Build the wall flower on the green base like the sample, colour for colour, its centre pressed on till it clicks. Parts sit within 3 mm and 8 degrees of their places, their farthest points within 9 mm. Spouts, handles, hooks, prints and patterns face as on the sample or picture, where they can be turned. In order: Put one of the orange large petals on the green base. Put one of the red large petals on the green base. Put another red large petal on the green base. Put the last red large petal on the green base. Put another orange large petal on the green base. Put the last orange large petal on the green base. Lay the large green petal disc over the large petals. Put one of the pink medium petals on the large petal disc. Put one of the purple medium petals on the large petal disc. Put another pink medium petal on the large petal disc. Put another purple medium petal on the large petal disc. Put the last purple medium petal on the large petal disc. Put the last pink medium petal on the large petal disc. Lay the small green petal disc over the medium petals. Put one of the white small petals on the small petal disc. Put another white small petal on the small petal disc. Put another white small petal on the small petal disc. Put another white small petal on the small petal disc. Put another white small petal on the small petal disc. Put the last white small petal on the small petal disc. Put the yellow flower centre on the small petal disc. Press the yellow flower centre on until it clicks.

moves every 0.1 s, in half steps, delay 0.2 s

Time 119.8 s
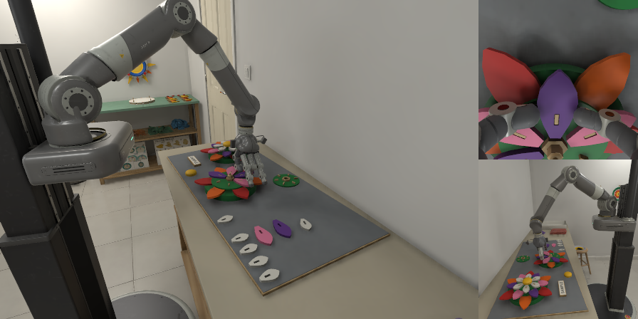C524 R501629505493599490546495411036t500468658i530614666m500527660r470615665e453483482

Ri500502498m500499500
R500500500t500500501i500501500m500499500
Rt500498500m500502500
Rt500497500m500503500
Rt500495500i500500501m500505500
Ri500497502
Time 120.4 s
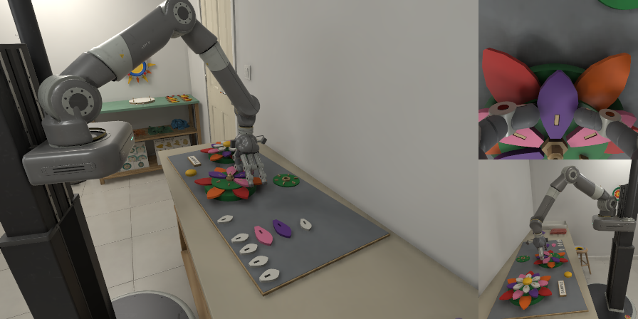C524 R501629505493599490546495411040t500466658i530615665m500529660r470615665e453483482

Ri500499501
Rt500500499i500507495m500502500r500504497
R500496500t500501500i500506495r500507495
R500490500i500506495r500507494
R501486494500504500500i500505496r500505495
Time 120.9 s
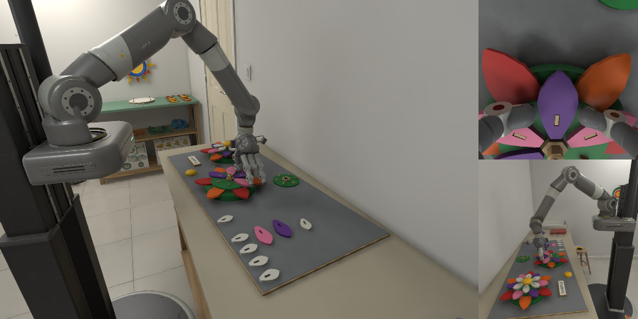C524 R501629505493599490546494411046t500464658i530614666m500533660r470620661e453483482

R505486486500508500500i500508494r500503497
R510482471500518500500i500506495
R518476452500528500500i500505496r500502499e510478471
R526470432500540500500i500506495e513474461
R535468411500552500500e514474457
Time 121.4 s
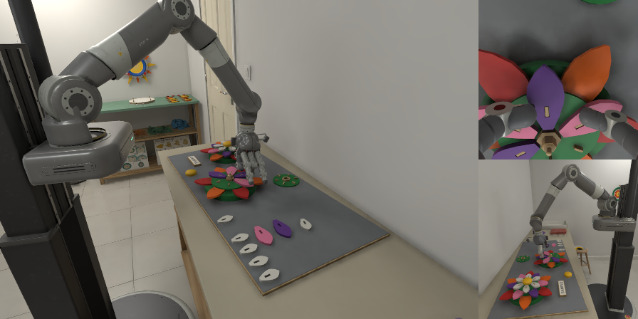C524 R504624499492599491534494406046t500464658i530620661m500533660r470625657e453479478

R537470397500560500500e516476454
R541474390498564500500e518482454
R543484388498566500500
R543494386498568500500
R543508386498568500500
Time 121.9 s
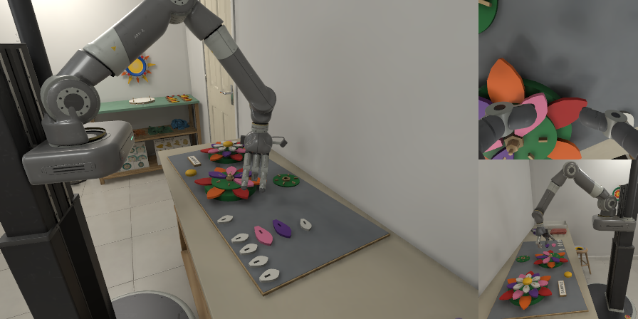C524 R515617468489599497470494405046t500464658i530623658m500533660r470625657e458473465

R543522386500566498500
R541534390500564498500
R537544395498562500500
R533548409498554500500
R528546427498542498500
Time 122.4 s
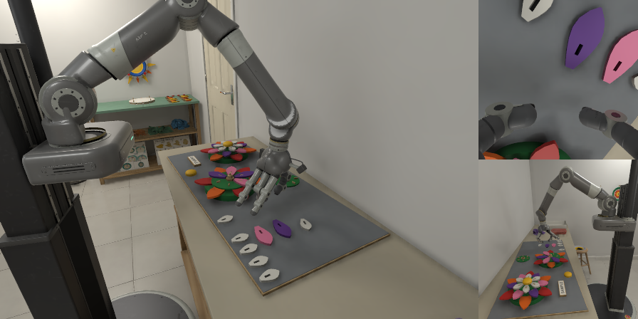C524 R525624440489599503423493436046t500464658i530623658m500533660r470625657e470481454

R520536448500530498500
R511526467500518498500
R505516484500510498500
hold
R500500500
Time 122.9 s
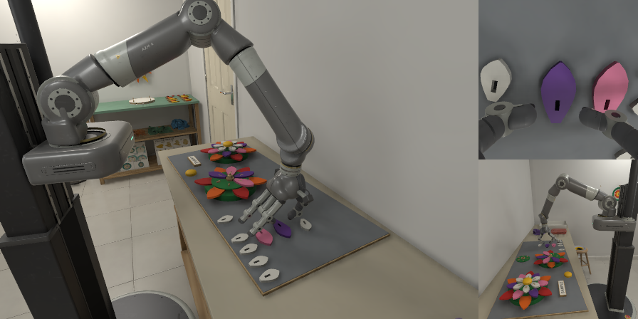C524 R530633427490599506409493459046t500464658i530623658m500533660r470625657e477490448

hold
hold
R500508502
R500514502
R500518500498498500500
R500518500
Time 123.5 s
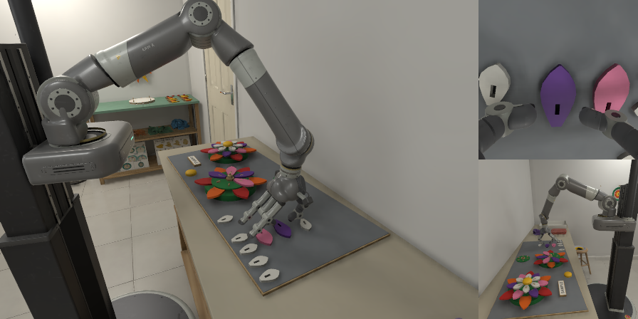C524 R530635428490599505409493459046t500464658i530623658m500533660r470625657e477491448

R500514500500500500500
R500508500t500503500m500495500
R500506500
Rt500503500m500495500
Rt500506500m500495500
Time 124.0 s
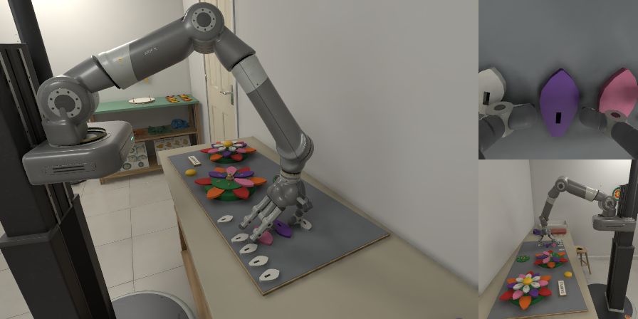C524 R530638428490599505409493458043t500465658i530623658m500531660r470625657e478494448

hold
Rt500502500m500499500
Rt500500499i500499500m500497498r500498502
Ri500498502r500496503
Ri500498502r500496504
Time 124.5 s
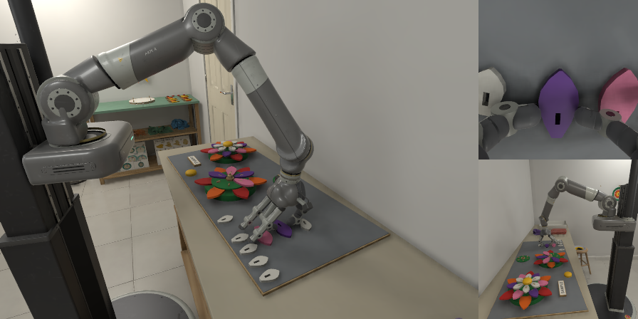C524 R530638428490599505409493458036t500469658i530623659m500528661r470625657e478494448

R500498500
R500490500i500499500r500495504
R498482500r500497503
R495470506500502500500
R487458517500504500500i500496503r500498501
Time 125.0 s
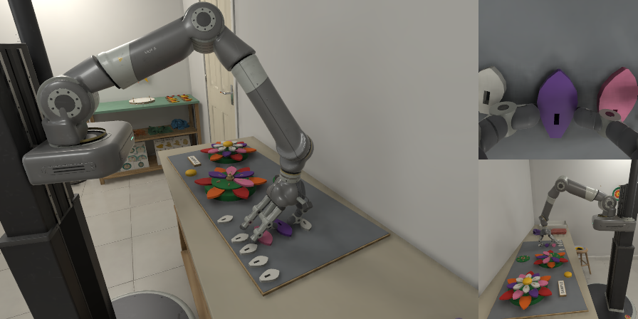C524 R530636428490599505409493458036t500468658i530618662m500527660r470618663e478492448

R473452532500508500500r500499500e469452517
R460452550500512500500
R445458567500516500500r500498501
R433466584500520502500
R423478593500524502500
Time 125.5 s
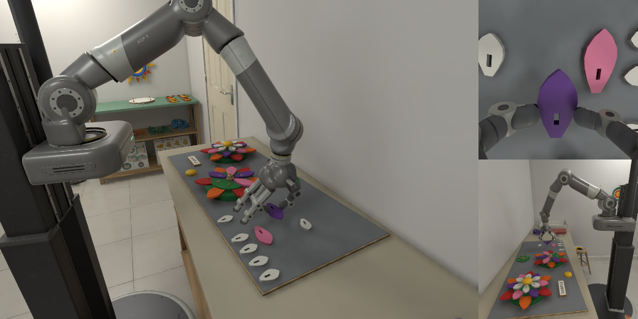C524 R521624439492599506406494467036t500468658i530614665m500527660r470616664e468479455

R420492595500524500500
R420502595502524500500
R422506595502524500500
R427510588500522502500
R432512580500520502500
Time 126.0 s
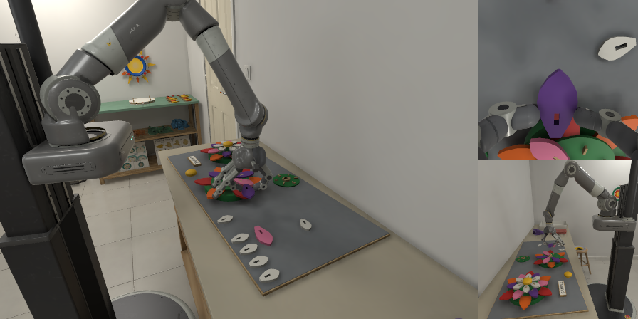C524 R500622465494599509401495490036t500468658i530614665m500527660r470614665e452470470

R447510563502516500500e468494525
R462508545502510500500e479496516
R478506528500506500500e489500511
R489506515500504502500e497502506
R497504506
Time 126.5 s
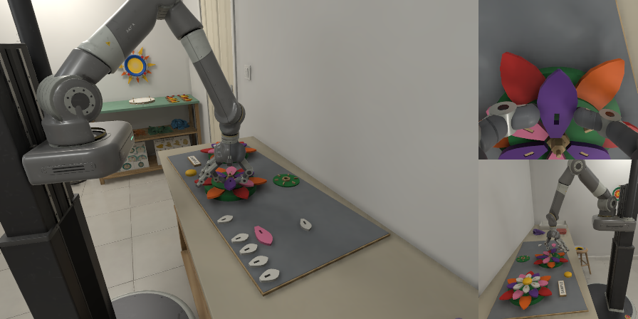C524 R486625481495599509400495504036t500468658i530614665m500527660r470614665e443469478

hold
hold
R500502500
R500504502
R500504502
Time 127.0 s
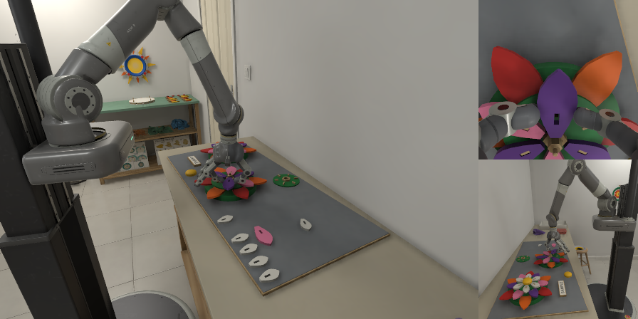C524 R486626482494599510400494504036t500468658i530614665m500527660r470614665e443470478

R500506500
R500506500
R500506500500500498500
R498504500
R496504500
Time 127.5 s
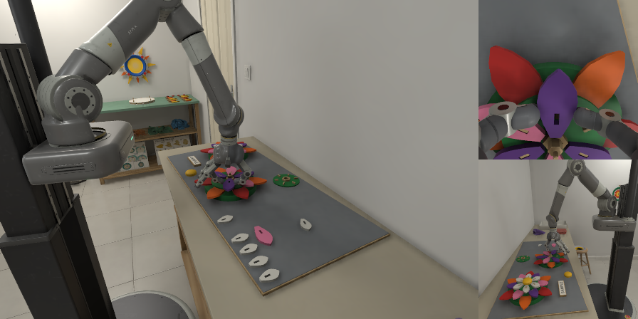C524 R486627482495599510400494505036t500468658i530614665m500527660r470614665e444471478

R498504500
R500504502
R500504502
R500504500
R502506498
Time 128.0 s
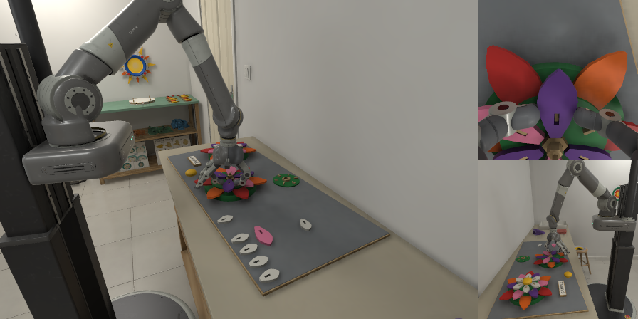C524 R486628482495599510400495505036t500468658i530614665m500527660r470614665e445472479

hold
R500502500
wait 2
Rm500499500
hold
R500500500t500499500m500501500
Rt500497500m500502500
Rt500496500m500504500
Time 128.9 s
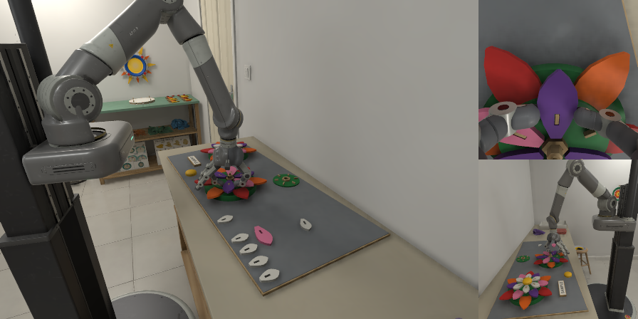C524 R486629482495599510400495504036t500468658i530614665m500527660r470614665e445472479

Ri500503498m500505500r500503498
Ri500507495r500507495
Ri500508494r500508494
R500498500i500506495r500506495
R500492500r500504497
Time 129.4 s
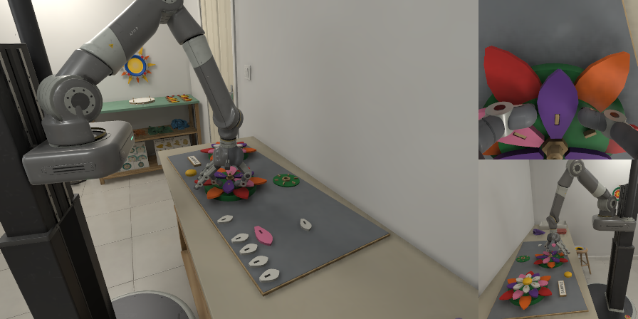C524 R486629482495599510400495504045t500464658i530621660m500533660r470620661e445472479

R500488498t500501500
R503488490500498500500i500502498r500501499
R508488479502496502500
R519486460504492502500r500501499
R527484442506488499500r500504496
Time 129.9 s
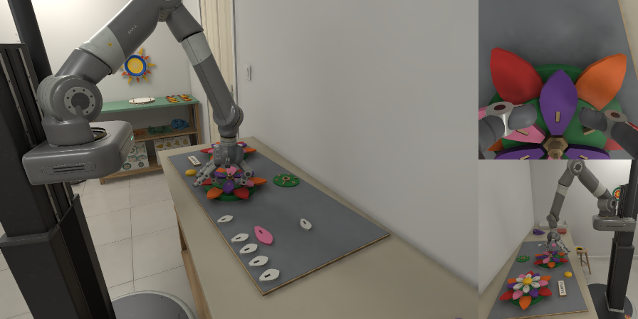C524 R487626480495599510400494503045t500465658i530623659m500533660r470622659e445470477

R537486419506482501500i500503497
R544490402508478501500
R551500391508478501500
R553510385508476503500
R552518383510474503500
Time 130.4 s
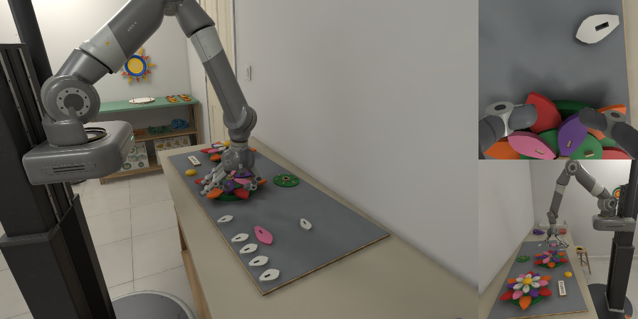C524 R499624454491598516402494483045t500465658i530622659m500533660r470622659e457469459

R553524387510476501500
R549524394508478501500
R542524406506480503500e546544430
R534522429504486502500
R526518448504490502500
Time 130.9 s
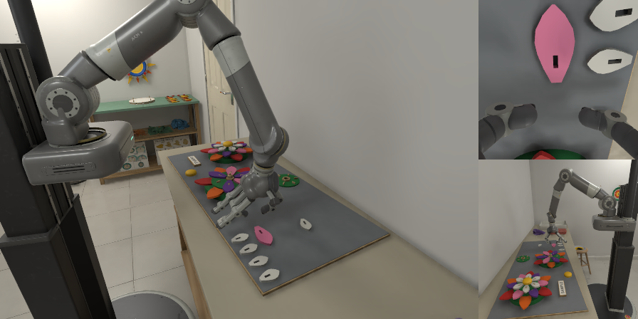C524 R512630425484596521408493461045t500465658i530622659m500533660r470622659e474480437

R513512469502494500500
R507508483500496500500
hold
hold
hold
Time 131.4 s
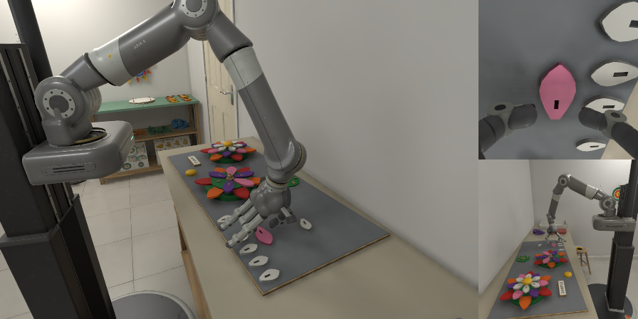C524 R515633419482596522410493457045t500465658i530622659m500533660r470622659e478486431

R500510500
R502518500
R502520500
R500518500
R498512500
R500508498t500506500i500502498m500496500r500503498
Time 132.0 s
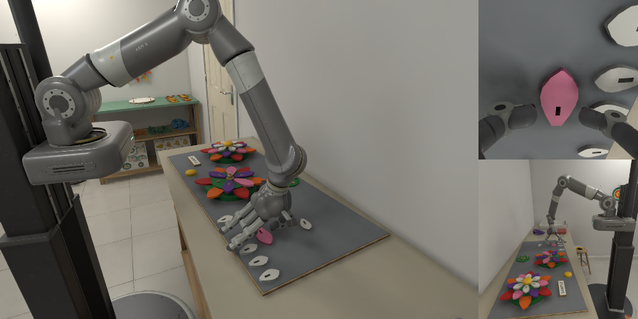C524 R515636419482596522410493457045t500465658i530622659m500533660r470622659e479489431

R500506498t500507500m500495500
R500504500m500495500
Rt500504500m500495500
Rt500500499i500502498m500497499r500498502
Ri500500499r500495505
